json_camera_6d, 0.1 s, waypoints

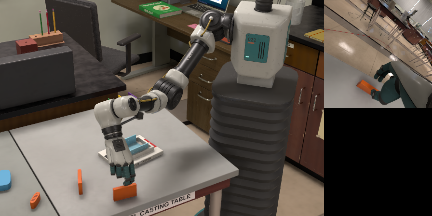R -119 227 1610, 0 87 48, 41 44 -80, 28, tips 15 25 124, 24 68 125, 6 68 126, -10 40 66, -21 39 60. Base. Camera 1058, 1 -88 -48
{"arm": {"position": [-0.119, 0.227, 1.610], "rotation": [0.910, -0.197, 0.364, 0.414, 0.443, -0.795], "gripper": 0.028, "thumb": [0.015, 0.025, 0.124], "index": [0.024, 0.068, 0.125], "middle": [0.006, 0.068, 0.126], "ring": [-0.010, 0.040, 0.066], "little": [-0.021, 0.039, 0.060]}, "base": [0.000, 0.000, 0.000]}

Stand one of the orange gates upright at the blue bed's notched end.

{"arm": {"position": [-0.121, 0.235, 1.615], "rotation": [0.913, -0.191, 0.361, 0.408, 0.445, -0.797], "gripper": 0.029, "thumb": [0.015, 0.025, 0.125], "index": [0.024, 0.069, 0.125], "middle": [0.006, 0.068, 0.126], "ring": [-0.010, 0.040, 0.066], "little": [-0.021, 0.039, 0.060]}, "base": [0.000, 0.000, 0.000]}
